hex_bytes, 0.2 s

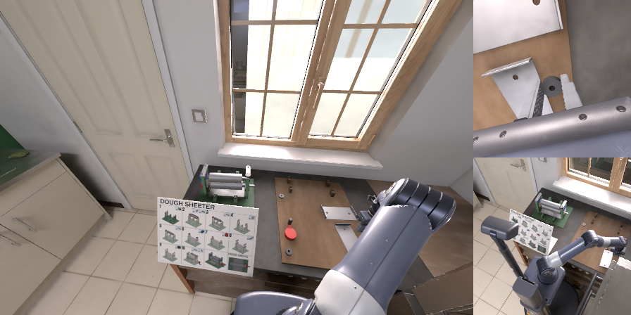R 611 746 391, 0 100 0, 100 0 -1, 29. Base. Camera 798, 0 61 79, 100 0 0

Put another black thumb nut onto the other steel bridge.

A426BA71D7FE8154E2D68800800800
